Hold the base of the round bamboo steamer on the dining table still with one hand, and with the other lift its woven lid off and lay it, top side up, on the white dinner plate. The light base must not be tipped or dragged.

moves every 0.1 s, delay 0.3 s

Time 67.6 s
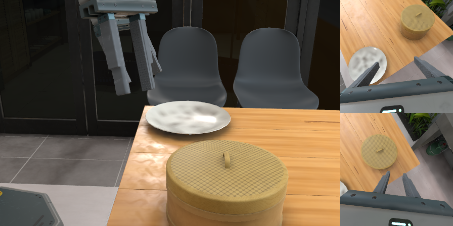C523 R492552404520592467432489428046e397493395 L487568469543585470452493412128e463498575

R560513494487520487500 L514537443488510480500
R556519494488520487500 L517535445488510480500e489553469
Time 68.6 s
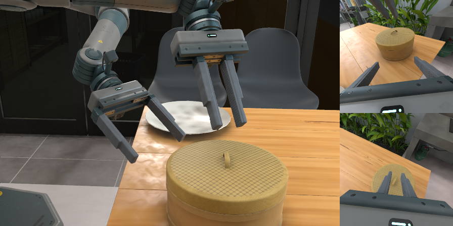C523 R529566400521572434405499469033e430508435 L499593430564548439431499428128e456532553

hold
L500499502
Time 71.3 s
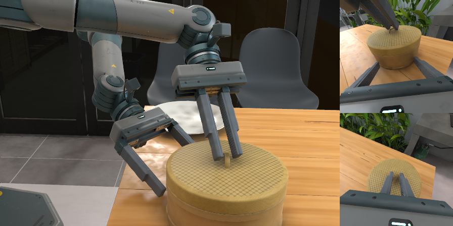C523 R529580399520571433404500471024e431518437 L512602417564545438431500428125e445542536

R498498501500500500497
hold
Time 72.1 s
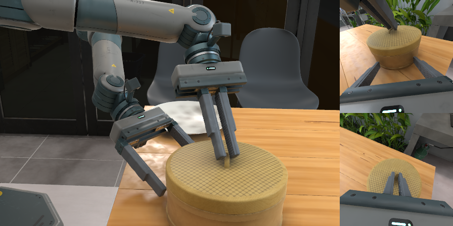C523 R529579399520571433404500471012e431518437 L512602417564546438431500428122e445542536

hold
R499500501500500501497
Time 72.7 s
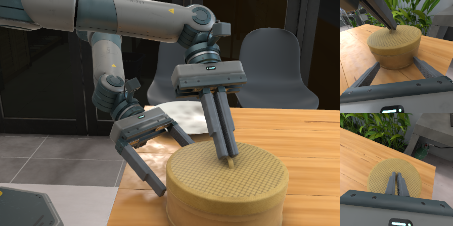C523 R529579399520571433404500471008e431518437 L512602417564546438431500428122e445542536

R498492502500499500500 L499499502500500500497
R498484503 L499499501
R500469509500498500500e501483503
R502458519499497500500e502476507
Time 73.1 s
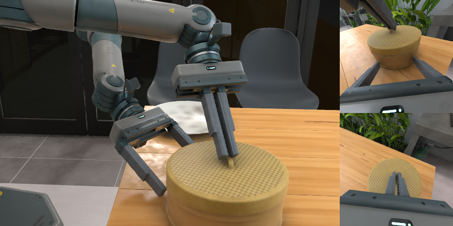C523 R529579399520571433404500471008e431518437 L512602417564546438431500428122e445542536

R506455537499496500500
R508460553500496500500
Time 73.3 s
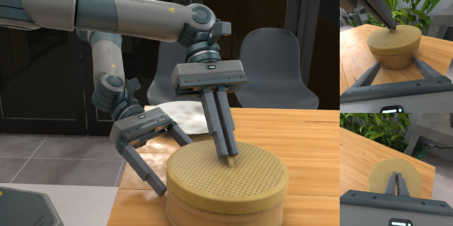C523 R529579399520571433404500471007e431517437 L512602417564546438431500428119e445542536

R509469566500496500500
R507476573500496500500
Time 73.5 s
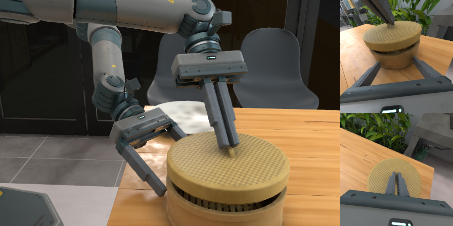C523 R530573401521571433405500470007e431513436 L512602417564546438431500428119e445542536

R505483577500496500500e511491539
R502487578500496500500e509493538
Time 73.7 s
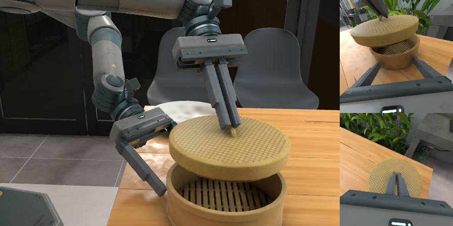C523 R531566408523571433405500467007e431509439 L512602417564546438431500428119e445542536

R499492579500496500500e509494539
R496496579500495500500e509498537
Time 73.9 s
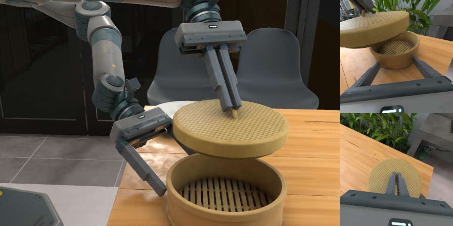C523 R532563418524571434406500465007e433507443 L512602417564546438431500428119e445542536

R493499579499495500500e508499537 L500499501
R490501579499495500500e507501537
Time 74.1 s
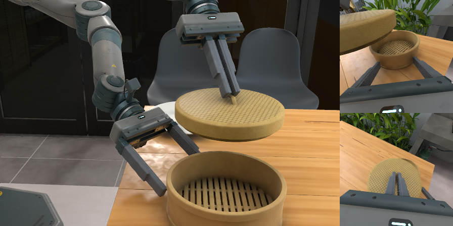C523 R533560430526571434407500463007e434505448 L512602417564546438431500428119e445542536

R488504578500495500500e507502537
R485507578500496500500
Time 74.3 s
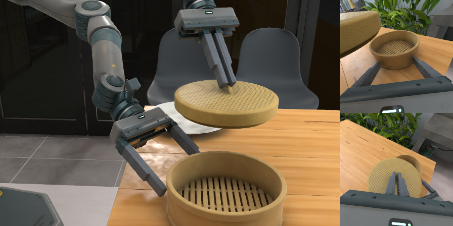C523 R533560442527571435408500461007e435504454 L512602417564546438431500428119e445542536

R483512576500496500500
R480516575500496500500
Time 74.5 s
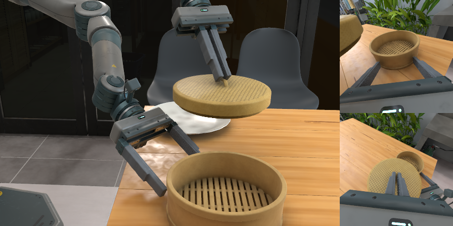C523 R532560454529571435409500459007e436503459 L512602417564546438431500428119e445542536

R478522572500495500500
R476527569500495500500e503514534
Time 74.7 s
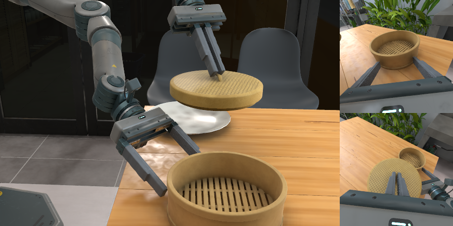C523 R530561466531571436410500456007e437503464 L512602417564546438431500428119e445542536

R476535562500495500500
R477542554500496500500
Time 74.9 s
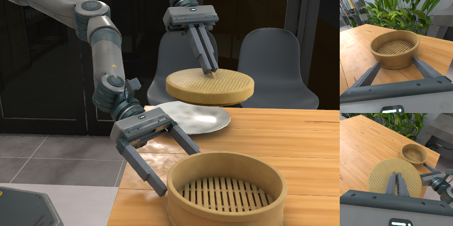C523 R527563477532570437411500454007e438504469 L512602417564546438431500428119e445542536

R480547542500496500500
R484548530
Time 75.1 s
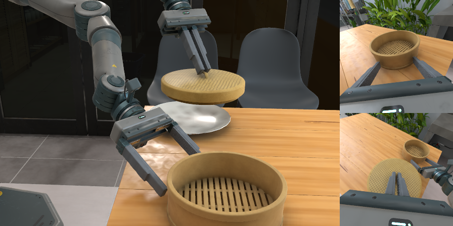C523 R524567488534570438412500452007e438506474 L512602417564546438431500428119e445542536

R490540517500497500500
R494531510
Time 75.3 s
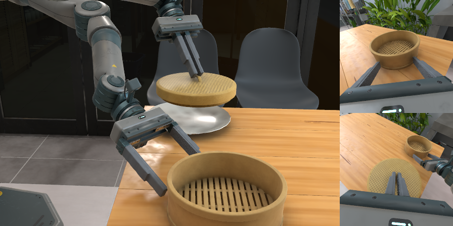C523 R520573497536570438413500450007e438509478 L513602417564546438431500428119e445542535

R497518504
hold
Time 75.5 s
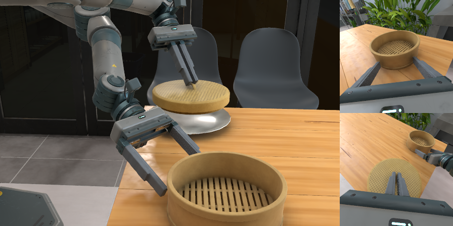C523 R517581503537570439414500448007e439514481 L513602417564546438431500428119e445542535

hold
hold
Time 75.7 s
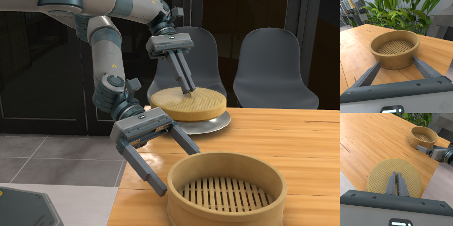C523 R516587505537570439415500447007e439518482 L512602417564546438431500428119e445542535

hold
hold
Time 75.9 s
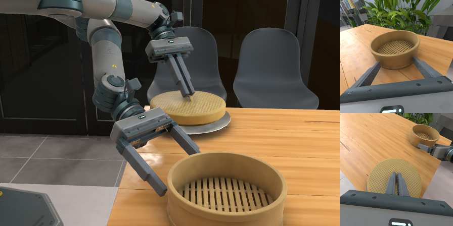C523 R516589505538570440415500447007e439519482 L512602417564546438431500428119e445542535

hold
R499499500
R499499499
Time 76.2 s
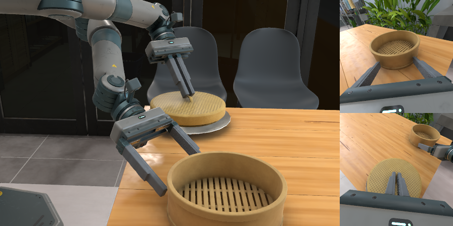C523 R516589505538570440415500447007e439519482 L512602417564546438431500428119e445542535

hold
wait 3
R500504502
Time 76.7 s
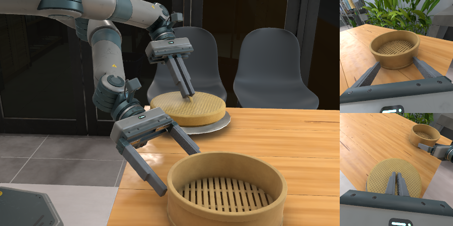C523 R516589505538570440415500447007e439519482 L513602417564546438431500428119e445542535

R500510502e499506507
R500512503e499506509
R500511502e499502509
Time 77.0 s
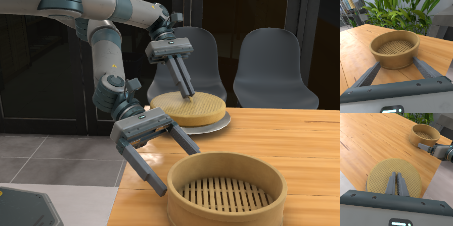C523 R516589505538570440415500447007e439519482 L512602417564546438431500428119e445542535

Re499502506
hold
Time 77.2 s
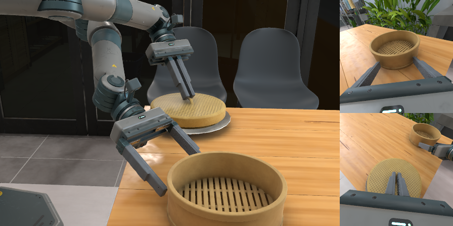C523 R516591505538570440415500447007e439520483 L512602417564546438431500428119e445542535

R499502501501500500500
hold
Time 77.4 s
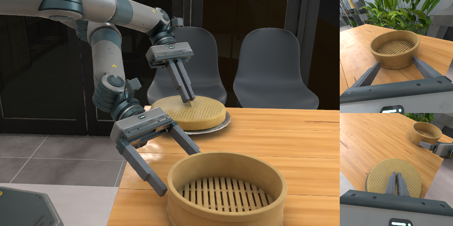C523 R516593505538570440415500447008e438520484 L512602417564546438431500428119e445542535

hold
hold
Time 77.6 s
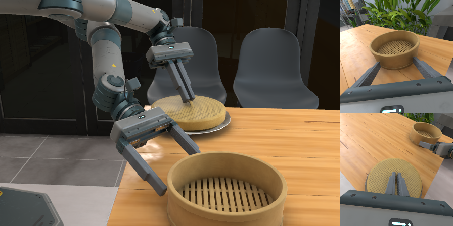C523 R516593505538570440415500447008e438520484 L512602417564546438431500428119e445542535

R499502501501500500518 L499499500500500500509
hold
hold
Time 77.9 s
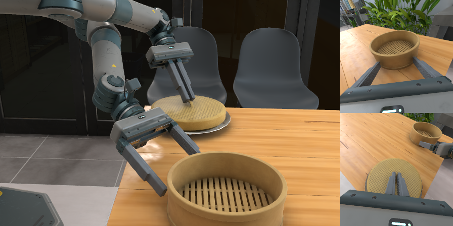C523 R516593505538570440415500447008e438520484 L512602417564546438431500428119e445542535

L499498501
R498494500500500500534 L496497504
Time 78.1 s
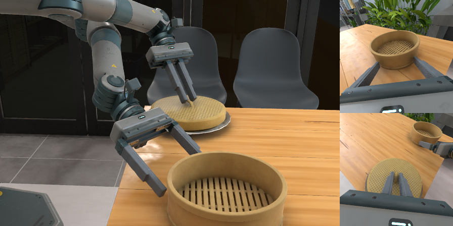C523 R516593506538571440415500447026e438520484 L512602417564546438431500428128e445542535

R498487500 L491497509
R497476500500500500540 L484496516
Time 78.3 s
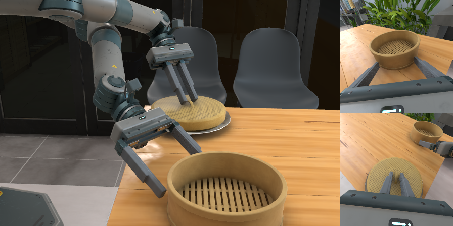C523 R517594506538571440415500447026e438520484 L513603417564546438431500428128e445542535

R494463499500500500539 L476493524e520496530
R490455499500500500538 L471489529e522493536
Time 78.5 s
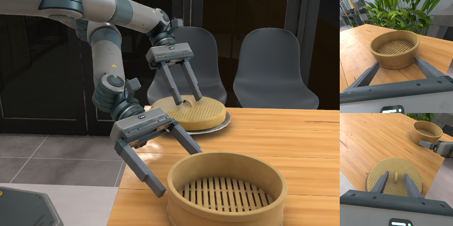C523 R516593505538571440415500447060e438520484 L512602417564546438431500428128e445542535

R484452497 L469485531e522490536
R481458497 L471484528e518490531
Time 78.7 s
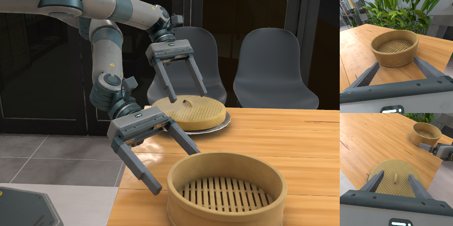C523 R516590505538571440415500447099e439518483 L510602420564546438431500428128e447542538

R481468497 L477486523e514490524
R485478497 L484489515
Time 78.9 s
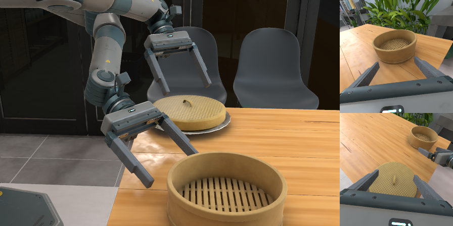C523 R515583505538571440415500447127e439514481 L505600424564546438431500428128e450541544

hold
L496497504
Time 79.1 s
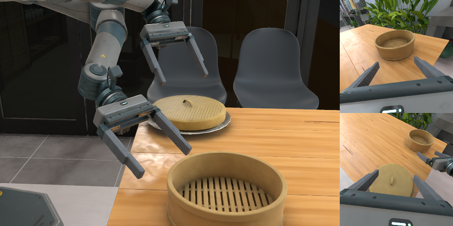C523 R512576505538571440415501447127e438509478 L501598429564546438431500428128e453539549

hold
hold
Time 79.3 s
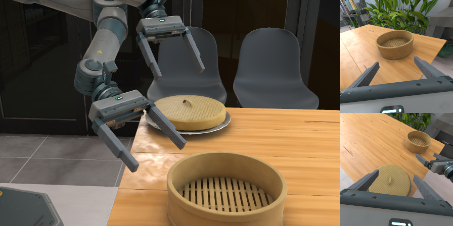C523 R510573504538571440415500447127e438506476 L498596431564546438431500428128e455538552

hold
hold
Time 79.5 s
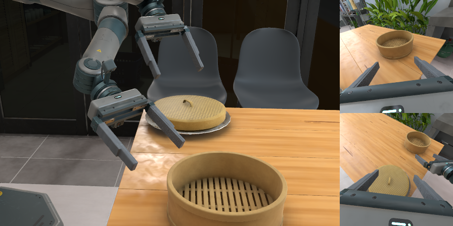C523 R509572504538571440415500447127e438505475 L498596431564546438431500428128e456537553

hold
L499499500
L499499499
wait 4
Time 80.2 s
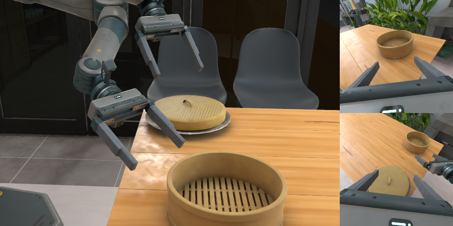C523 R509572504538571440415500447127e438505475 L498596431564546438431500428128e456537553

hold
hold
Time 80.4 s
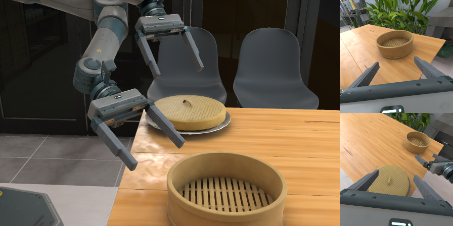C523 R509572504538571440415500447127e438505475 L498596431564546438431500428128e456537553

hold
hold
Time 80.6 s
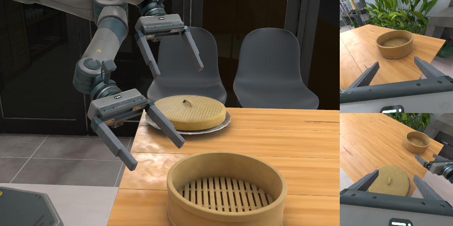C523 R509572504538571440415500447127e438505475 L498596431564546438431500428128e456537553

hold
hold
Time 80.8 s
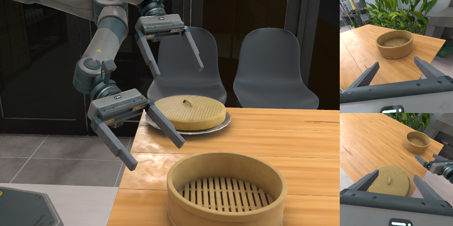C523 R509572504538571440415500447127e438505475 L498596431564546438431500428128e456537553

hold
hold
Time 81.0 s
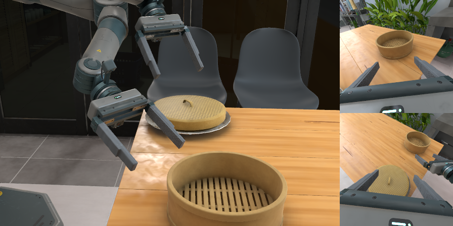C523 R509572504538571440415500447127e438505475 L498596431564546438431500428128e456537553

done
